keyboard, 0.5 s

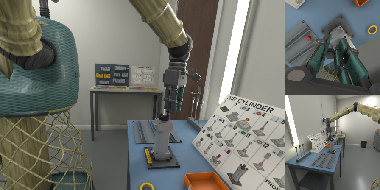R 128 155 492, 0 100 0, -70 0 -72, 20. Base. Camera 376, 1 22 97, 100 -6 0

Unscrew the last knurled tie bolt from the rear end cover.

> d3 w16 q57 x8
